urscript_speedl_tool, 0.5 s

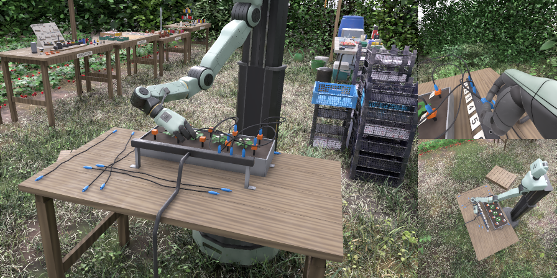R -51 559 1376, 59 77 26, 51 -10 -86, 0, tips 25 43 128, 25 66 131, 8 54 76, -13 52 67. Base. Camera 1507, 1 38 93, 100 -3 0

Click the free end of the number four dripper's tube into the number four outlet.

speedl(in_tool([-0.098, -0.102, -0.032, 0.24, -0.75, -0.58]), a=5)
rq_move(254)
set_thumb([-0.001, -0.002, 0.001])
set_index([0.000, 0.000, 0.000])
set_middle([0.000, 0.000, 0.000])
set_ring([0.000, 0.000, 0.000])
set_base([0.000, 0.000, 0.000])
